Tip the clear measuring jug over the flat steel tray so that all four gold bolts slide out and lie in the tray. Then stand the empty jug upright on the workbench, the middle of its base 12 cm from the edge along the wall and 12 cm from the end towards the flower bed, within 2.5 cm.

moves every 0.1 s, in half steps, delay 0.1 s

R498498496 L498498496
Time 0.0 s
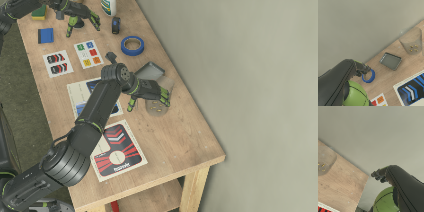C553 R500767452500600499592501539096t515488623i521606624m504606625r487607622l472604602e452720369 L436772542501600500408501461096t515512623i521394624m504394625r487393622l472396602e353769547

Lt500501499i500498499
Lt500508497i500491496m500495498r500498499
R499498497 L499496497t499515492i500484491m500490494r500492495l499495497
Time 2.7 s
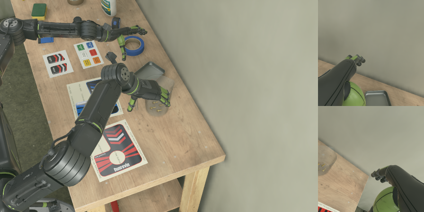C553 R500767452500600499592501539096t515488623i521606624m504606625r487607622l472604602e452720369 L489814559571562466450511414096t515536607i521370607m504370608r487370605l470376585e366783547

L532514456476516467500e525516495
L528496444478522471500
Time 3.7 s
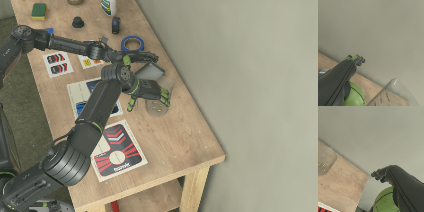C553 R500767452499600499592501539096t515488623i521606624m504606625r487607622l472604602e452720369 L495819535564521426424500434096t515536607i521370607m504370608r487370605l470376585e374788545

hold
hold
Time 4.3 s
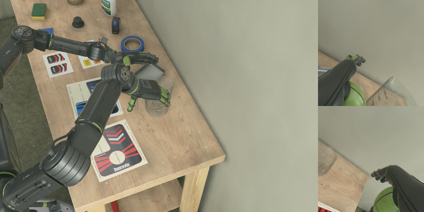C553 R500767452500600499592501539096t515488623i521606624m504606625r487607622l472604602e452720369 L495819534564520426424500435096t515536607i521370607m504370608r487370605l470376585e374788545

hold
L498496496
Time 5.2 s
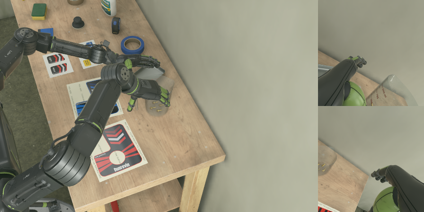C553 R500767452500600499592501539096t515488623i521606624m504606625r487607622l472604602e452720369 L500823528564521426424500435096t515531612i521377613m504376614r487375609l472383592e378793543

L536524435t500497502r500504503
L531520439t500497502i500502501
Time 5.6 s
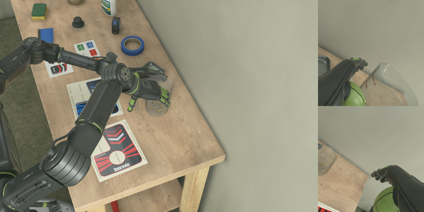C553 R500767452499600499592501539096t515488623i521606624m504606625r487607622l472604602e452720369 L506828517564521426424500435096t515528614i521380616m504379617r487379612l472383592e384801538

L515506467t500499501i500500499m500500499
L508502477i500499499m500499500
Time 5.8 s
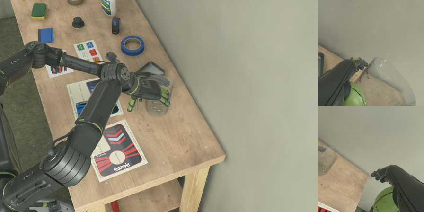C553 R500767452500600499592501539096t515488623i521606624m504606625r487607622l472604602e452720369 L508829513564521426424500435096t515527614i521382616m504380617r487379612l472383592e386804537

L506500484m500499500
hold
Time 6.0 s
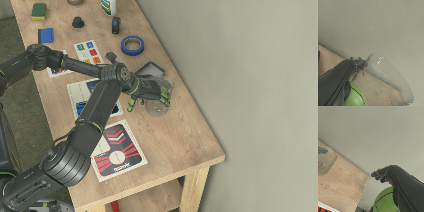C553 R500767452500600499592501539096t515488623i521606624m504606625r487607622l472604602e452720369 L509829510564521426424500435096t515526615i521380615m504379616r487379612l472383592e386805536

hold
hold
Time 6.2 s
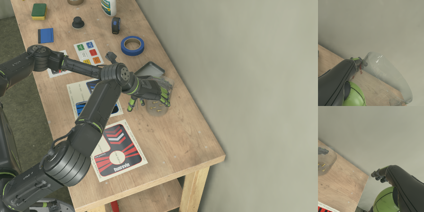C553 R500767452500600499592501539096t515488623i521606624m504606625r487607622l472604602e452720369 L510829510564521426424500435096t515526615i521380615m504379616r487379612l472383592e386805536

hold
Lt500498501i500504503m500505503r500504503l500504504
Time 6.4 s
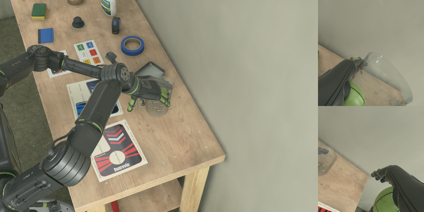C553 R500767452500600499592501539096t515488623i521606624m504606625r487607622l472604602e452720369 L510829510564521426424500435096t515526615i521380615m504379616r487379612l472383592e386805536

Lt500495503m500505504
Li500504503m500505504r500504503l500504504
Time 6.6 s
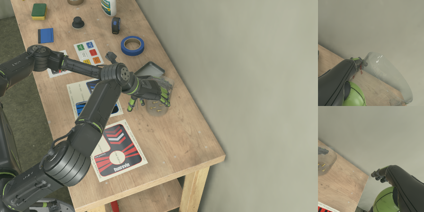C553 R500767452500600499592501539096t515488623i521606624m504606625r487607622l472604602e452720369 L510829510564521426424500435096t515526615i521382616m504382618r487381614l472384594e386805536

Li500505503m500505503r500504503l500505504
Lt500498501i500505503m500506503r500504503l500505504
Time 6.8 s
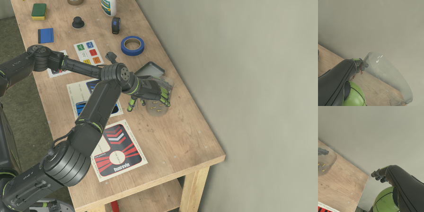C553 R500767452500600499592501539096t515488623i521606624m504606625r487607622l472604602e452720369 L510829510564521426424500435096t515522618i521384618m504384620r488383615l472387596e386805536

Li500499500m500506503r500505503
Lt500497502m500505503r500505503l500506504
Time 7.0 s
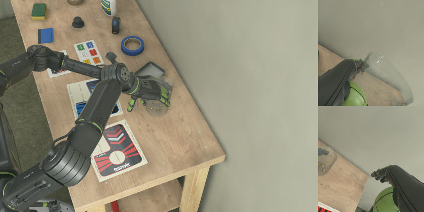C553 R500767452500600499592501539096t515488623i521606624m504606625r487607622l472604602e452720369 L510829510564521426424500435096t515521618i521386620m504389623r488386618l472391599e386805536

Lm500505503r500505503l500507505
Lt500497502m500500499r500505503
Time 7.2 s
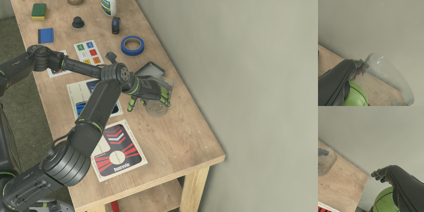C553 R500767452500600499592501539096t515488623i521606624m504606625r487607622l472604602e452720369 L509829510564521426424500435096t514520619i521384619m504390624r488390620l472395602e386805536

Lt501492502i500509504m500504501r500506502l500502501
Lt501482504i500514506m500508501r500504501
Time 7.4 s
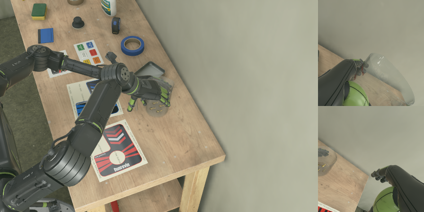C553 R500767452500600499592501539096t515488623i521606624m504606625r487607622l472604602e452720369 L509829510564521426424500435096t514518620i521385619m504390624r488393621l472399604e386805536

Lt501473504i500518506m500512502
Lr500506501
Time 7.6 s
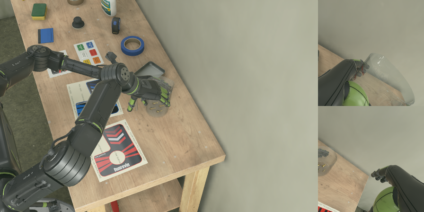C553 R500767452500600499592501539096t515488623i521606624m504606625r487607622l472604602e452720369 L509829510564521426424500435096t515514621i521389621m504392624r488394621l472400604e386805536

Lt500476504i500516505m500513502l500498499
Lm500514502r500507502
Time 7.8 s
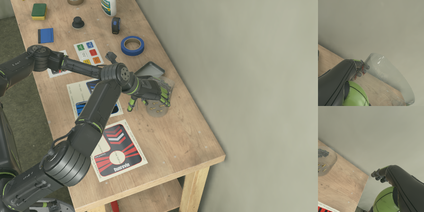C553 R500767452500600499592501539096t515488623i521606624m504606625r487607622l472604602e452720369 L509829510564521426424500435096t515513621i521389621m504391624r488394621l472400604e386805536

hold
hold
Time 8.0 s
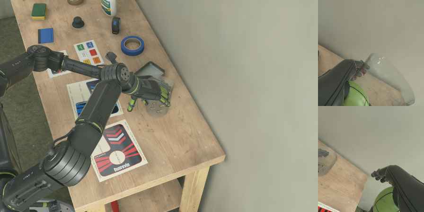C553 R500767452500600499592501539096t515488623i521606624m504606625r487607622l472604602e452720369 L510829510564521426424500435096t515514621i521390622m504392625r487395622l472398604e386805536

L499484494
L498468499502500501500t499476504i500514504m500512502r500505501
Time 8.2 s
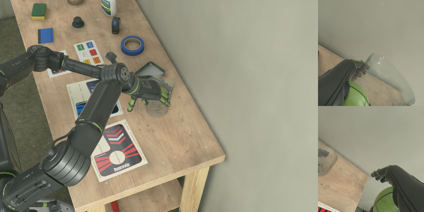C553 R500767452500600499592501539096t515488623i521606624m504606625r487607622l472604602e452720369 L510829510564521426424500435096t515514621i521390622m504392625r487395622l472398604e386804536

L496446521511502502500
L492434545519502503500
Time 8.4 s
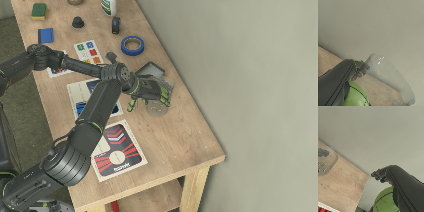C553 R500767452499600499592501539096t515488623i521606624m504606625r487607622l472604602e452720369 L509824512563524426424502435096t515514621i521390622m504393625r487395622l472398603e386799538

L488442569528500502500
L486462582534500503500
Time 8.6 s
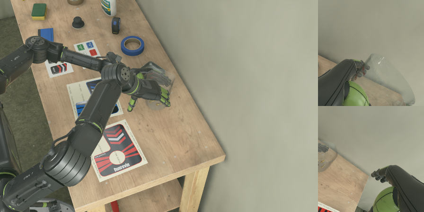C553 R500767452500600499592501539096t515488623i521606624m504606625r487607622l472604602e452720369 L509819517563529428424506436096t515514621i521390622m504393625r487395622l472398603e385788541

L484478588538500504500
L487484585538500504500
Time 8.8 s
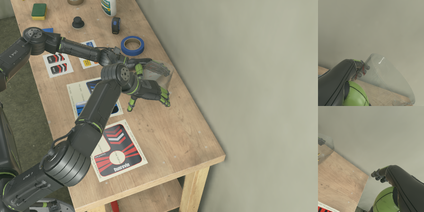C553 R500767452500600499592501539096t515488623i521606624m504606625r487607622l472604602e452720369 L507816529562542434424515437096t515514621i521390622m504392625r487395622l472398603e385780542

L486492582538500504500
L485490579538500504500
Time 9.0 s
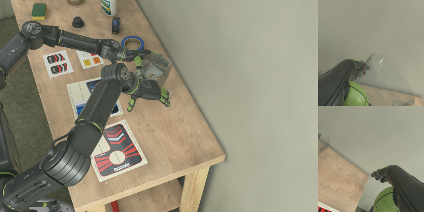C553 R500767452500600499592501539096t515488623i521606624m504606625r487607622l472604602e452720369 L505816539562552441423523440096t515514622i521390622m504392625r487395622l472398603e385776541

L485492579538500504500t498477503r501506501
L487492578538500504500
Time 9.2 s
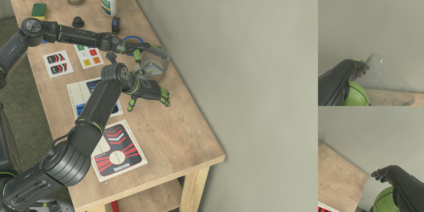C553 R500767452500600499592501539096t515488623i521606624m504606625r487607622l472604602e452720369 L504816549561561449423530444096t515513622i521389621m504392625r487394622l472398603e386773541

L488494576538500504500
L487494573538500504500i500516505m501515502r501508502
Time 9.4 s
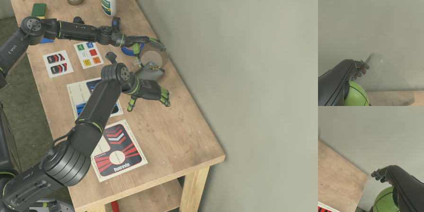C553 R500767452500600499592501539096t515488623i521606624m504606625r487607622l472604602e452720369 L503816555560566456422535448096t515513622i521389621m504391625r487394621l472398603e387772541

L488498569538500504500
L488502562538500504500t496480502
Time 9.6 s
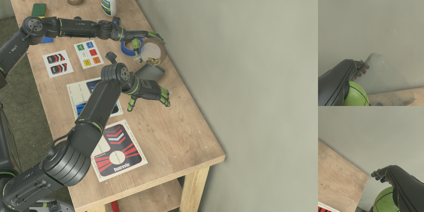C553 R500767452500600499592501539096t515488623i521606624m504606625r487607622l472604602e452720369 L502816564559573465422541453096t516512622i521388621m504391625r488394621l472398603e388772540

L488508554538500504500
L489510545538500504500
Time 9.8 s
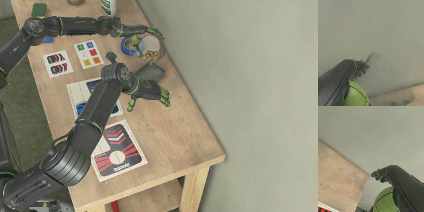C553 R500767452500600499592501539096t515488623i521606624m504606625r487607622l472604602e452720369 L501818571558578476421546460096t516512623i521388621m504390625r488393621l472398603e389773540

L492512533538500504500
L494514523538500504500
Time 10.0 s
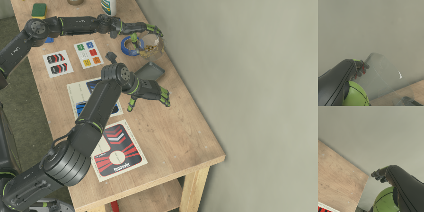C553 R500767452500600499592501539096t515488623i521606624m504606625r487607622l472604602e452720368 L500820578556582490420551469096t516512623i521387621m504390625r488393621l472398603e390775540

L495514511535498502500
L496512499531500501500t494481502i500518506
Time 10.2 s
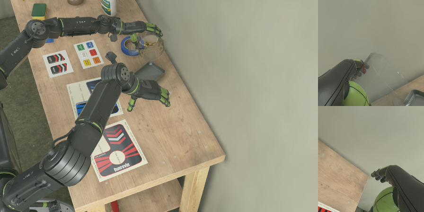C553 R500767452500600499592501539096t515488623i521606624m504606625r487607622l472604602e452720368 L500822580556583502420554475096t516512623i521387621m504390625r488393621l472398603e389776540

L497510493522500503500
L498504492513500502500
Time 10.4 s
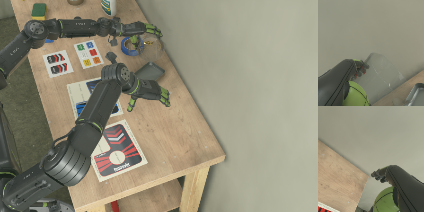C553 R500767452500600499592501539096t515488623i521606624m504606625r487607622l472604602e452720368 L499823580555583508419556480096t516512623i521387620m504390625r488393621l472398603e387777541

L497498493507500500500
hold
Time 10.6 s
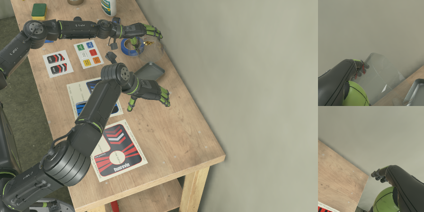C553 R500767452500600499592501539096t515488623i521606624m504606625r487607622l472604602e452720368 L499824580555583511419556482096t516512623i521387620m504390625r488393621l472398603e387777541

Lt494482502i500519506
hold
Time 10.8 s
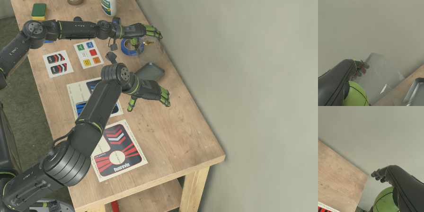C553 R500767452500600499592501539096t515488623i521606624m504606625r487607622l472604602e452720368 L499824580555583512419556482096t515512623i521387621m504390625r488393621l472398603e387777541

hold
L500498493504500501500
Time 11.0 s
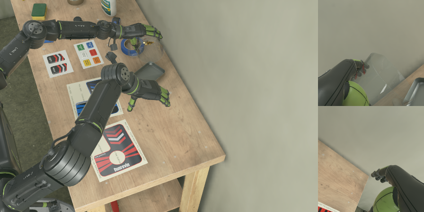C553 R500767452500600499592501539096t515488623i521606624m504606625r487607622l472604602e452720368 L499824580555583512419556482096t515512622i521387621m504390625r488393621l472398603e387777541

L499500490511500502500t494482502r501510503
L498506484519500501500
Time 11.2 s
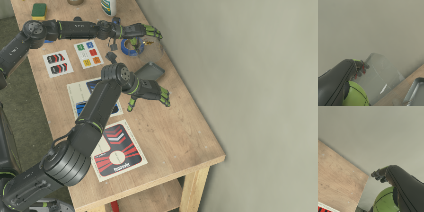C553 R500767452500600499592501539096t515488623i521606624m504606625r487607622l472604602e452720368 L499824579555583513419556483096t515512622i521387621m504390625r488393621l472398603e386778541

L499506480526500501500
L497504479527500503500
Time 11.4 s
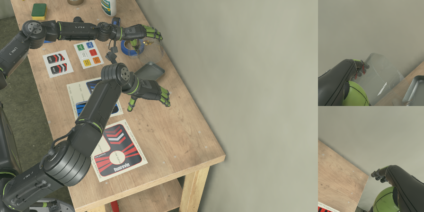C553 R500767452499600499592501539096t515488623i521606624m504606625r487607622l472604602e452720368 L499826578554581522419557489096t515512622i521387621m504390625r488393622l472398603e384780542

L498498482523500501500
L499494483519500501500
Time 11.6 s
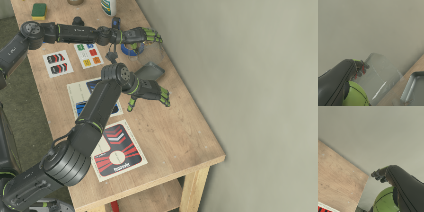C553 R500767452500600499592501539096t515488623i521606624m504606625r487607622l472604602e452720368 L499826577553580528418557493096t515512622i521387621m504390625r488393622l472398603e383780542

L499494487513500502500
L499492490509500501500
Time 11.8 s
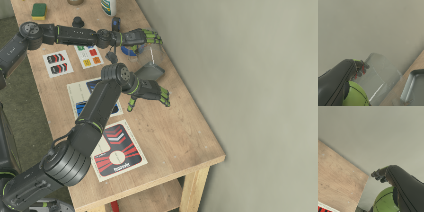C553 R500767452500600499592501539096t515488623i521606624m504606625r487607622l472604602e452720368 L499826575553578533418557497096t515512622i521387621m504390625r488393622l472398603e383781543

L498496492507500500500
L498494492507500500500
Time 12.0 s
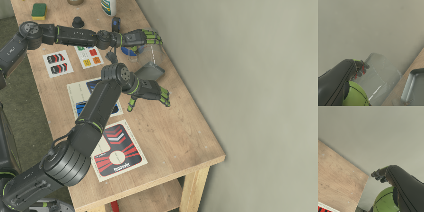C553 R500767452500600499592501539096t515488623i521606624m504606625r487607622l472604602e452720369 L500826575553577535418557499096t515512622i521387621m504390625r488393622l472398603e382781543

L498494492506500502500
L500492493506500502500t495483502i500520506r501511502
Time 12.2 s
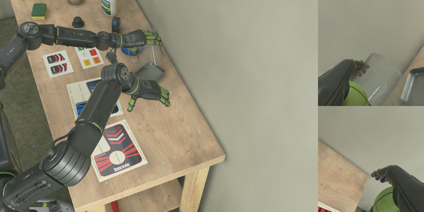C553 R500767452500600499592501539096t515488623i521606624m504606625r487607622l472604602e452720369 L499825574553576538418557500096t515512622i521387621m504390625r488393622l472398603e382780543

L500494493507500500500
L498494492507500500500
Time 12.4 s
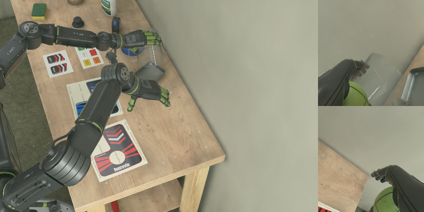C553 R500767452500600499592501539096t515488623i521606624m504606625r487607622l472604602e452720369 L500825574553575539418557502096t515513622i521388621m504390625r488393622l472398603e382781543

L497494493507500500500
L498492492507500500500
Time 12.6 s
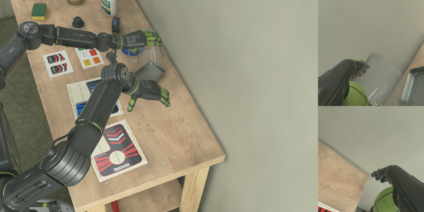C553 R500767452500600499592501539096t515488623i521606624m504606625r487607622l472604602e452720369 L500825574552574541418557503096t515513622i521388621m504390625r488393622l472398603e382781543

L498494492506500502500
L500492493506500502500
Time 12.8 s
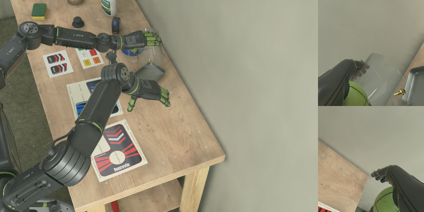C553 R500767452500600499592501539096t515488623i521606624m504606625r487607622l472604602e452720369 L499825573552574543417556504096t515513622i521388621m504390625r488393622l472398603e382780543

L501492491507500500500
L499494490507500500500
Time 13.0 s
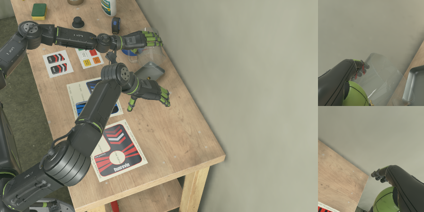C553 R500767452500600499592501539096t515488623i521606624m504606625r487607622l472604602e452720369 L500824573552573545417556505096t515513622i521388621m504390625r488393622l472398603e382780543

L498494492506500502500
L497494493506500502500
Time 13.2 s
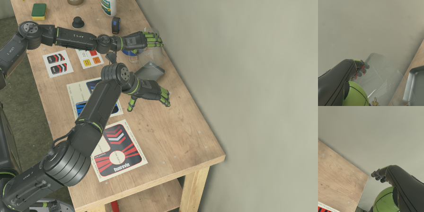C553 R500767452500600499592501539096t515488623i521606624m504606625r487607622l472604602e452720369 L500824572552572546417555506096t515513622i521388621m504390625r488393622l472398603e382780543

L498494492507500500500
L498494492507500500500
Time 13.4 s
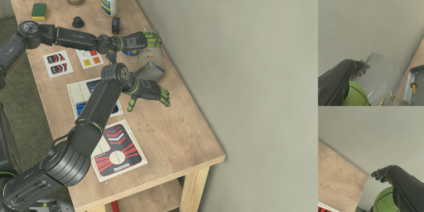C553 R500767452500600499592501539096t515488623i521606624m504606625r487607622l472604602e452720369 L500824572551571548417555508096t515513622i521388621m504390625r488393622l472398603e382780543

L498494492507502500500
L498494492509500501500t496483502m501517502r500511503
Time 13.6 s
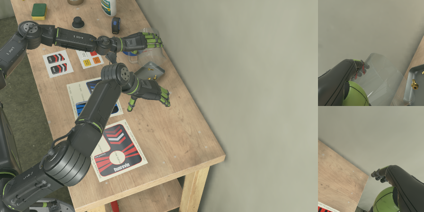C553 R500767452500600499592501539096t515488623i521606624m504606625r487607622l472604602e452720369 L500824571552570549417555509096t515513622i521388621m504390625r488393622l472398603e382780543

L498494492509500501500
L501492488509500501500
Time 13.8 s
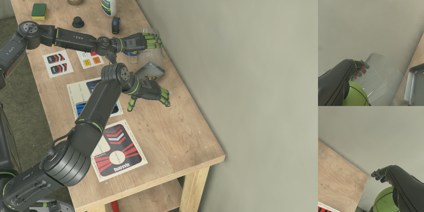C553 R500767452500600499592501539096t515488623i521606624m504606625r487607622l472604602e452720369 L500823571551569552417554511096t515513622i521388621m505390625r488393622l472398603e382780543

L499494490507500500500
L500494493504500501500
